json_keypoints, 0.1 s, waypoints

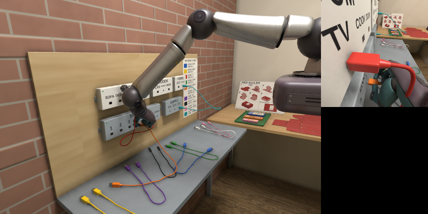R 678 136 986, 55 -8 -83, -20 -98 -3, 3, tips 14 34 106, 18 60 110, 6 45 63, -10 43 56, -22 42 51. Base. Camera 79 723 1278, 61 -76 -24, -79 -62 -4
{"arm": {"points": [612.3, 145.8, 1086.1, 680.1, 147.1, 986.4, 675.5, 124.1, 985.8], "thumb": [14.2, 34.1, 106.0], "index": [18.4, 60.3, 110.0], "middle": [6.5, 44.8, 62.9], "ring": [-10.1, 42.7, 55.8], "little": [-21.9, 41.7, 50.6]}, "base": [0.0, 0.0, 0.000]}

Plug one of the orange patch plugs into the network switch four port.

{"arm": {"points": [610.3, 144.4, 1084.5, 679.6, 153.1, 985.4, 674.0, 119.0, 984.5], "thumb": [14.2, 25.1, 106.0], "index": [17.4, 70.3, 109.0], "middle": [6.5, 43.9, 64.9], "ring": [-10.0, 41.7, 57.8], "little": [-21.1, 40.5, 51.8]}, "base": [0.3, 0.0, -0.001]}
